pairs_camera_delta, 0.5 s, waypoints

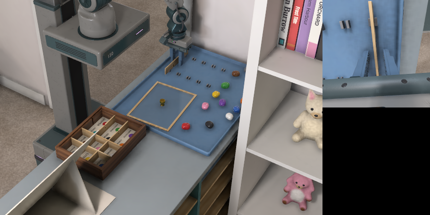R 63 -188 2167, 1 76 66, -84 -35 42, 26. Base. Camera 1291, 0 -76 -65

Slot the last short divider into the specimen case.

position x=+0 y=+0 z=+0 grip=-26 | base forward=+0 left=+0 turn_left=+0.0
